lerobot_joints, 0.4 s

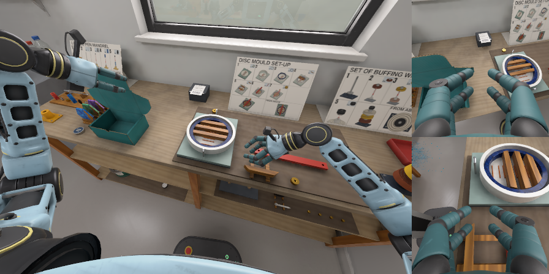R joints 29 51 -32 111 90 -72 44, 456 -127 103, 10 68 -72, 99 -13 1, 30, tips 19 -23 131, 19 23 131, -19 23 131, -19 -23 131. L joints 36 47 12 115 65 -100 90, 522 350 333, 72 -27 -64, -35 -94 0, 24, tips 19 20 131, 19 -20 131, -19 -20 131, -19 20 131. Torso joints 680. Base. Camera 131 10 557, 65 8 -76, 12 -99 0
{"right_j1.pos": 29.4, "right_j2.pos": 51.4, "right_j3.pos": -32.0, "right_j4.pos": 111.2, "right_j5.pos": 90.2, "right_j6.pos": -72.4, "right_j7.pos": 44.1, "right_grip.pos": 27, "right_thumb_x.pos": 18.5, "right_thumb_y.pos": -22.8, "right_thumb_z.pos": 130.9, "right_index_x.pos": 18.6, "right_index_y.pos": 23.1, "right_index_z.pos": 130.7, "right_middle_x.pos": -18.6, "right_middle_y.pos": 22.8, "right_middle_z.pos": 131.0, "right_ring_x.pos": -18.6, "right_ring_y.pos": -23.1, "right_ring_z.pos": 131.1, "left_j1.pos": 36.0, "left_j2.pos": 47.0, "left_j3.pos": 12.4, "left_j4.pos": 114.9, "left_j5.pos": 65.2, "left_j6.pos": -100.0, "left_j7.pos": 90.0, "left_grip.pos": 21, "left_thumb_x.pos": 18.6, "left_thumb_y.pos": 20.1, "left_thumb_z.pos": 131.1, "left_index_x.pos": 18.6, "left_index_y.pos": -19.8, "left_index_z.pos": 131.2, "left_middle_x.pos": -18.6, "left_middle_y.pos": -20.5, "left_middle_z.pos": 131.4, "left_ring_x.pos": -18.6, "left_ring_y.pos": 20.2, "left_ring_z.pos": 131.4, "t1.pos": 680.4, "forward.pos": 0.0, "left.pos": 0.0, "turn_left.pos": 0.0}

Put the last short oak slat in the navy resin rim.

{"right_j1.pos": 18.4, "right_j2.pos": 63.2, "right_j3.pos": -24.3, "right_j4.pos": 116.3, "right_j5.pos": 98.3, "right_j6.pos": -69.1, "right_j7.pos": 38.2, "right_grip.pos": 26, "right_thumb_x.pos": 18.5, "right_thumb_y.pos": -22.7, "right_thumb_z.pos": 131.0, "right_index_x.pos": 18.6, "right_index_y.pos": 23.7, "right_index_z.pos": 130.7, "right_middle_x.pos": -18.6, "right_middle_y.pos": 22.5, "right_middle_z.pos": 131.0, "right_ring_x.pos": -18.6, "right_ring_y.pos": -23.1, "right_ring_z.pos": 131.0, "left_j1.pos": 36.1, "left_j2.pos": 47.0, "left_j3.pos": 12.2, "left_j4.pos": 114.8, "left_j5.pos": 65.1, "left_j6.pos": -99.9, "left_j7.pos": 89.9, "left_grip.pos": 21, "left_thumb_x.pos": 18.6, "left_thumb_y.pos": 20.1, "left_thumb_z.pos": 131.4, "left_index_x.pos": 18.6, "left_index_y.pos": -19.8, "left_index_z.pos": 131.2, "left_middle_x.pos": -18.6, "left_middle_y.pos": -20.4, "left_middle_z.pos": 131.4, "left_ring_x.pos": -18.6, "left_ring_y.pos": 19.9, "left_ring_z.pos": 131.5, "t1.pos": 680.3, "forward.pos": 0.0, "left.pos": 0.0, "turn_left.pos": 0.0}
